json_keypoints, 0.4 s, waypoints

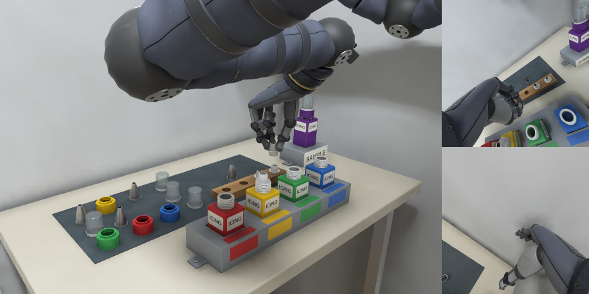R 680 -190 314, 0 0 -100, 100 0 0, 96, tips 15 -12 123, 21 106 124, 4 106 125, -13 107 122, -28 104 102. L 439 -52 133, 1 0 -100, -100 0 -1, 8, tips 15 -36 124, 24 -59 126, 6 -59 125, -10 -40 58, -21 -39 53. Camera 21 504 374, 67 -66 -34, -70 -72 0
{"right": {"points": [680.2, -189.8, 434.1, 622.1, -189.7, 314.1, 738.1, -189.8, 314.0], "thumb": [14.9, -12.1, 123.1], "index": [21.1, 105.7, 124.2], "middle": [4.0, 106.3, 125.3], "ring": [-12.5, 106.7, 121.6], "little": [-28.1, 104.4, 102.2]}, "left": {"points": [438.3, -51.1, 253.1, 425.4, -51.5, 133.0, 452.9, -51.6, 133.2], "thumb": [15.0, -36.4, 124.2], "index": [23.9, -58.9, 125.7], "middle": [5.8, -59.0, 125.0], "ring": [-9.6, -40.1, 58.3], "little": [-21.2, -39.5, 52.8]}}

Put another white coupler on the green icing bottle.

{"right": {"points": [680.7, -190.0, 433.9, 622.6, -190.0, 314.0, 738.6, -190.1, 313.9]}, "left": {"points": [388.2, -46.7, 252.4, 378.1, -46.5, 132.4, 398.1, -46.6, 132.4], "thumb": [15.9, -47.5, 120.6], "index": [22.9, -53.2, 123.0], "middle": [5.6, -53.8, 122.6], "ring": [-10.5, -41.6, 56.5], "little": [-21.0, -40.3, 51.5]}}
